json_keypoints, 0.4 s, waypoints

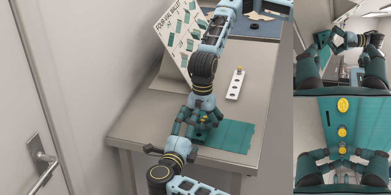R 447 -100 31, 3 12 -99, -96 28 1, 10, tips 19 -12 109, 19 14 109, -19 7 108, -19 -7 108. L 481 0 110, -29 -95 -8, -2 -8 100, 112, tips 19 66 131, 19 -66 131, -19 -67 131, -19 66 131. Base. Camera 471 761 765, 13 -81 -57, -99 -10 -8
{"right": {"points": [443.0, -114.7, 149.6, 460.9, -104.1, 30.5, 432.4, -95.8, 30.7], "thumb": [18.6, -12.2, 108.6], "index": [18.6, 13.7, 108.9], "middle": [-18.6, 6.9, 107.7], "ring": [-18.6, -6.7, 107.9]}, "left": {"points": [515.4, 114.0, 119.7, 479.4, -5.8, 175.2, 482.5, 4.9, 43.9], "thumb": [18.6, 66.0, 131.1], "index": [18.6, -65.8, 130.7], "middle": [-18.6, -66.5, 131.1], "ring": [-18.6, 66.1, 131.0]}, "base": [0.0, 0.0, 0.000]}

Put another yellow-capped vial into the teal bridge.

{"right": {"points": [447.7, -97.6, 139.7, 457.5, -99.7, 19.7, 438.3, -94.0, 19.7], "thumb": [18.6, -11.2, 108.0], "index": [18.6, 10.5, 107.2], "middle": [-18.6, 5.8, 107.0], "ring": [-18.6, -5.5, 107.2]}, "left": {"points": [515.2, 114.6, 119.6, 479.2, -5.2, 175.2, 482.3, 5.4, 43.9], "thumb": [18.6, 66.1, 131.0], "index": [18.6, -66.2, 130.6], "middle": [-18.6, -66.5, 130.5]}, "base": [0.2, 0.6, 0.000]}
